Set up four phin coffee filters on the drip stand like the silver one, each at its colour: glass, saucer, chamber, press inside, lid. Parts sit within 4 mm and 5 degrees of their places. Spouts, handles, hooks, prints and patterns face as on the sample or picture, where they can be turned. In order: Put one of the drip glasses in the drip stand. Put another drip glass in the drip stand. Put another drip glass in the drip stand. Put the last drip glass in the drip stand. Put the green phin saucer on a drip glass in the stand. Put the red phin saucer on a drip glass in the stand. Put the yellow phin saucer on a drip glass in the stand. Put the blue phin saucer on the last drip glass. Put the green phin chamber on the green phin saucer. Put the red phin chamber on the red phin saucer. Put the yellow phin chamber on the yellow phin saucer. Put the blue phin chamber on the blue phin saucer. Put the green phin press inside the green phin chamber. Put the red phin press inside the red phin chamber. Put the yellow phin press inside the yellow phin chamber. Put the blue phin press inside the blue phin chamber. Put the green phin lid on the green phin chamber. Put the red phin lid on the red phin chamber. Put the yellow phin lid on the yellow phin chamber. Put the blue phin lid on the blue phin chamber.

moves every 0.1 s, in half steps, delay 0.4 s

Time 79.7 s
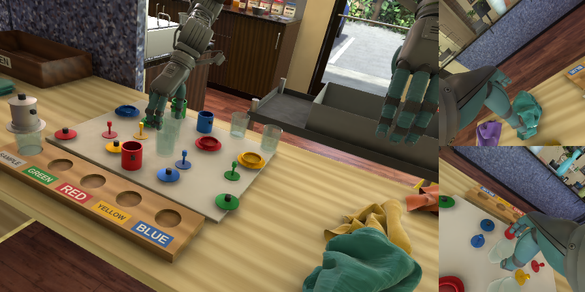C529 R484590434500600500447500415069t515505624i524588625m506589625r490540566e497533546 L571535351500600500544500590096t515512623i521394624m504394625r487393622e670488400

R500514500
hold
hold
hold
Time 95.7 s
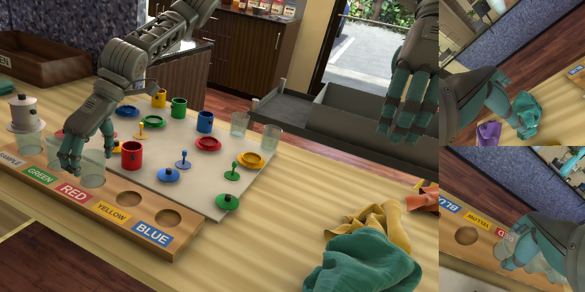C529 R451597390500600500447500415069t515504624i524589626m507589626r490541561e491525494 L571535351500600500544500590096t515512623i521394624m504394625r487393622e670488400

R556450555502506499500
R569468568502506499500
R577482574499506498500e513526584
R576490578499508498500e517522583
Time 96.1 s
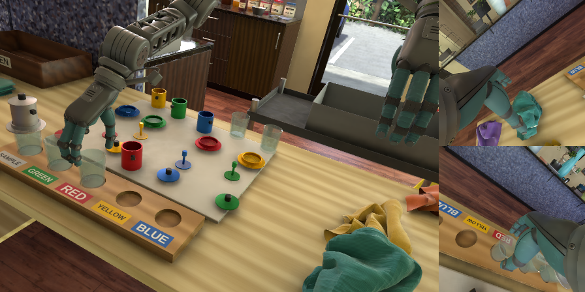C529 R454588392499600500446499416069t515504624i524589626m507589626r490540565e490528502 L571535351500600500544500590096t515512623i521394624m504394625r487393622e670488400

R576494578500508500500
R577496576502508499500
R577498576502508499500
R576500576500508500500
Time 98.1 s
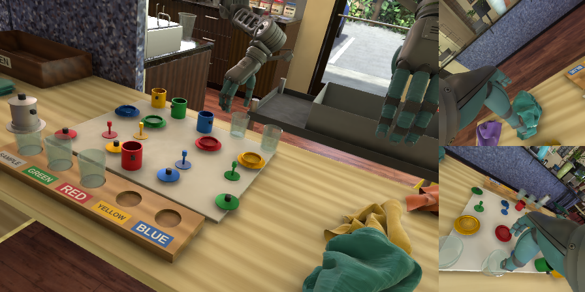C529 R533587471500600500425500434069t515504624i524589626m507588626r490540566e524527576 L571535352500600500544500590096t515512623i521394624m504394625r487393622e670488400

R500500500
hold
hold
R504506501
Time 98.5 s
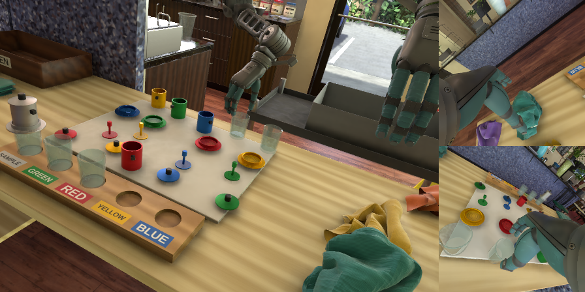C529 R535590474500600500425500434069t515504624i524589626m507588626r490540566e525526576 L571535351500600500544500590096t515512623i521394624m504394625r487393622e670488400

R506514500
R504524501
R500530500
R498528501
R500524500
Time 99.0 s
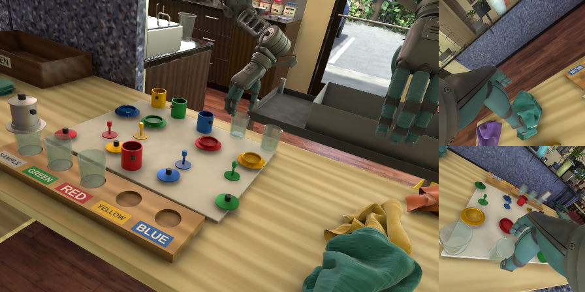C529 R535591474500600500425500434069t515504624i524589626m507588626r490540566e526527576 L571535352500600500544500590096t515512623i521394624m504394625r487393622e670488400

R500518500
R500510500
R500504500e493502498
hold
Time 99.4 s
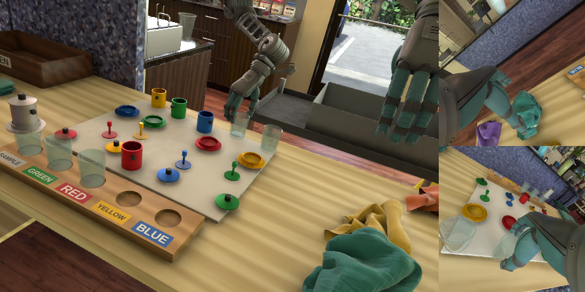C529 R535597474500600500425500434069t515504624i524589626m507588626r490540566e526527575 L571535351500600500544500590096t515512623i521394624m504394625r487393622e670488400

hold
hold
Rt500505500i500496500m500495500
hold
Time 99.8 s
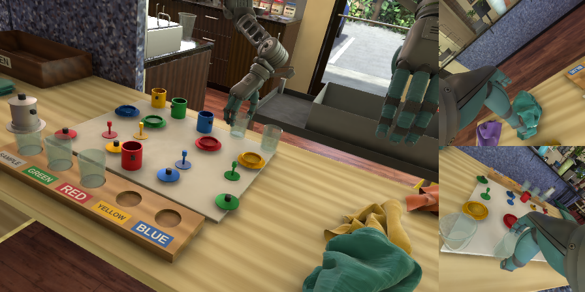C529 R535599474500600500425500434069t515504624i524589626m507588626r490540566e525528574 L571535352500600500544500590096t515512623i521394624m504394625r487393622e670488400

Ri500496500m500495500
Rt500504500i500496500m500494500
Rt500504500i500496500
Rt500504500i500495500m500494500
Rt500504500i500495500m500494499
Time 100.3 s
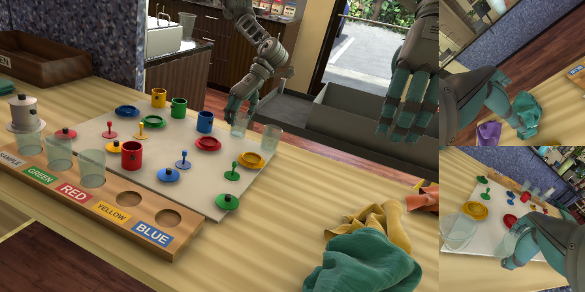C529 R535599474500600500425500434061t515509624i524585626m506584626r490540566e525528574 L571535351500600500544500590096t515512623i521394624m504394625r487393622e670488400

Rt500504500i500495500m500499499
Rt500499500i500495500
Rt500502500i500499500m500498500
Rt501508499i500497499m500494499r500500499
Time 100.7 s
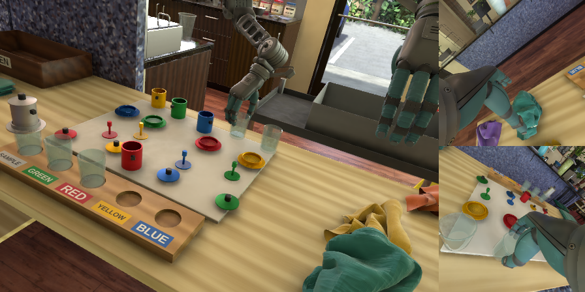C529 R535599474500600500425500434051t515512624i524579626m506578626r490540566e525528575 L571535351500600500544500590096t515512623i521394624m504394625r487393622e670488400

Rt501515499i499495499m500492499r500500497
R500498500t501516498i499493499m500493498
R499482498t501516498i499492499m500492498r500500497
R495466491r500500497
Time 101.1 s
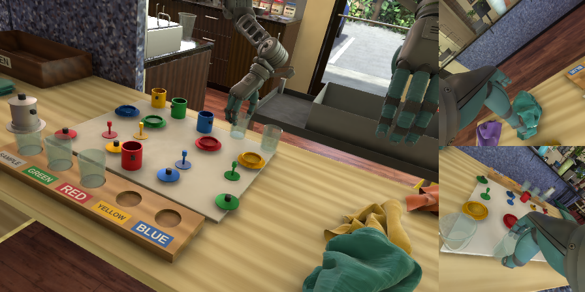C529 R535599474500600500425500434050t515512624i524577626m506577625r490540566e525528575 L571535351500600500544500590096t515512623i521394624m504394625r487393622e670488400

R477464468500498500500
R459466438500494500500r500500497
R449470420500494500500e475532443
R445476415500494500500r500501497e472532435
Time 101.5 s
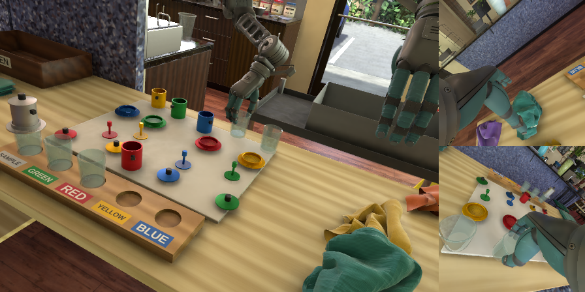C529 R535595473500600500425500434048t515514624i524577625m507577625r490540562e525527575 L571535352500600500544500590096t515512623i521394624m504394625r487393622e670488400

R445482415500492500500e471530432
R445484415500492500500e471528430
R445484415500492500500r500501498e470524428
R445484415498492501500e470518428
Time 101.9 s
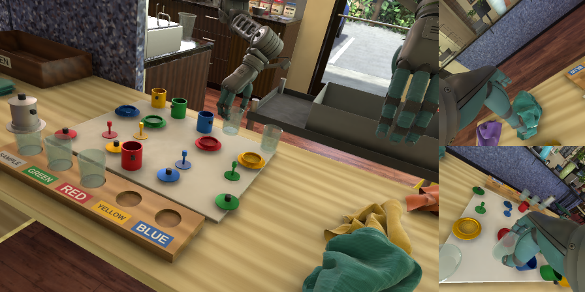C529 R525589458500600500427500431048t515514624i524577625m507577625r490541559e521534564 L571535351500600500544500590096t515512623i521394624m504394625r487393622e670488400

R443486416498492501500e470512428
R443488416500492500500e469508426
R445490415500490500500e469504424
R445492415500490500500e471500423
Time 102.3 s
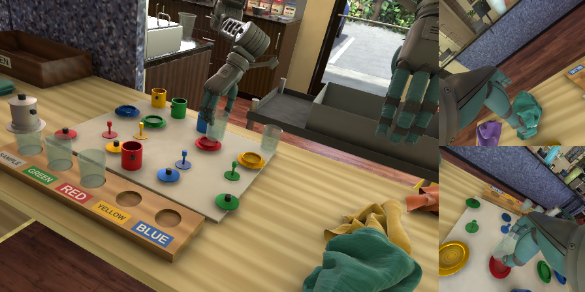C529 R513586439500600500432500427048t515514624i524577625m507577625r490542556e514539548 L571535351500600500544500590096t515512623i521394624m504394625r487393622e670488400

R443494418500492500500e471496423
R443494416498492501500
R443494416498492501500
R445496415498492501500
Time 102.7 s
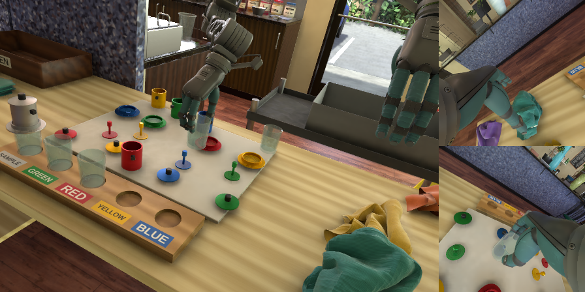C529 R501584421500600501437501422048t515514624i524577625m507577625r490542556e508540531 L571535352500600500544500590096t515512623i521394624m504394625r487393622e670488400

R445502415500492500500
R443506416500492500500
R445510415498492501500
R447518421498494501500
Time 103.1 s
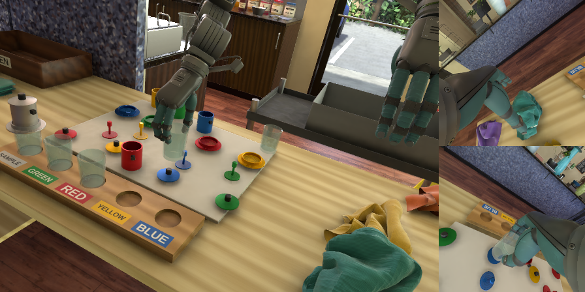C529 R489583402500600500442500419048t515514624i524577625m507577625r490542556e503537514 L571535352500600500544500590096t515512623i521394624m504394625r487393622e670488400

R459532438498496501500
R471540457499496503500
R486534482
R496520495
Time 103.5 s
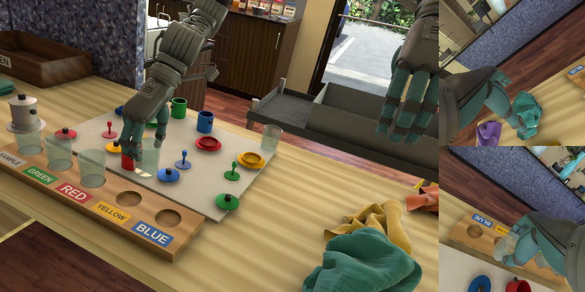C529 R477586384500600500447501415048t515514624i524577625m507577625r490542556e500530495 L571535351500600500544500590096t515512623i521394624m504394625r487393622e670488400

R500508500500500500500
hold
hold
hold
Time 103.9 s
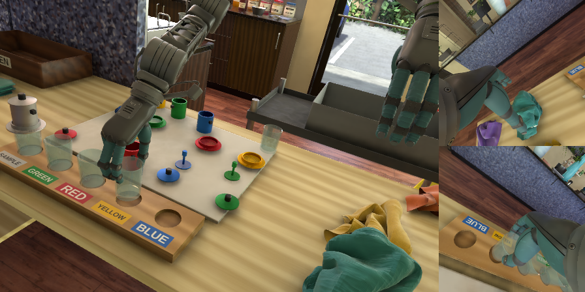C529 R473592378500600500448500414048t515514624i524577625m507577625r490542556e500526487 L571535352500600500544500590096t515512623i521394624m504394625r487393622e670488400

hold
R500506500
R502510499
R502512499
R502512499
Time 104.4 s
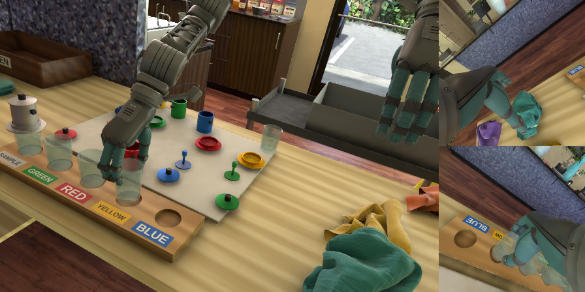C529 R473593378500600500448500414048t515514624i524577625m507577625r490542556e500526487 L571535352500600500544500590096t515512623i521394624m504394625r487393622e670488400

R500512500
R500510500
R500508500
R500504500
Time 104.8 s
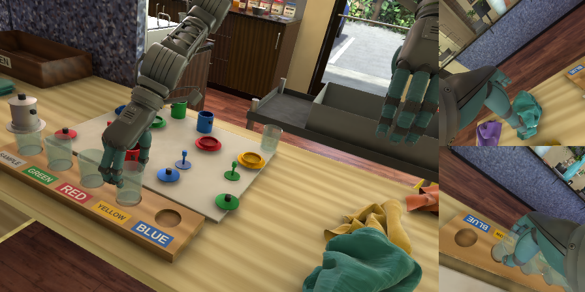C529 R473595378500600500448500414048t515514624i524577625m507577625r490542556e501526487 L571535351500600500544500590096t515512623i521394624m504394625r487393622e670488400

hold
hold
R500502500t500508499i500496500m500495499
Rt500499500i500499500m500499500
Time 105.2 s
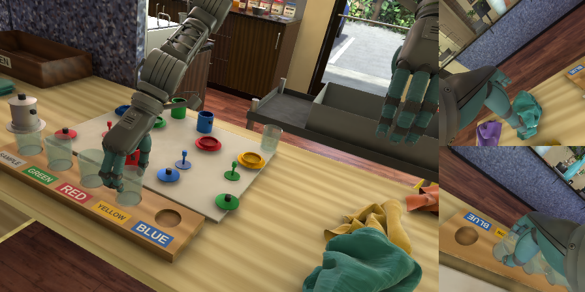C529 R473597378500600500448500414048t515514624i524577625m507577625r490542556e502526486 L571535352500600500544500590096t515512623i521394624m504394625r487393622e670488400

Rt500498500i500502500m500502500
Rt500496500i500504500m500505500
Rt500491500i500512500m500512500r500499502
Rt500492500i500510500r500499505
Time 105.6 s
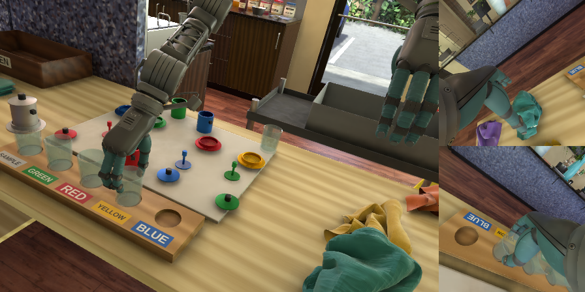C529 R473597378500600500448500414050t515512624i524577625m507577625r490542556e502526486 L571535351500600500544500590096t515512623i521394624m504394625r487393622e670488400

Rt500496500r500498506
Ri500501500m500502500r500499506
R500490500r500500505
R500472500
R504450505r500500502
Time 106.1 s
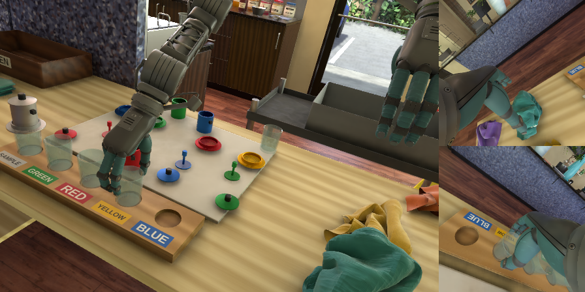C529 R473597378500600500448500414069t515504624i524588626m507588626r490541559e502526486 L571535351500600500544500590096t515512623i521394624m504394625r487393622e670488400

R515432514e473506534
R536440532500496500500
R558466555500494500500
R578488571501494497500
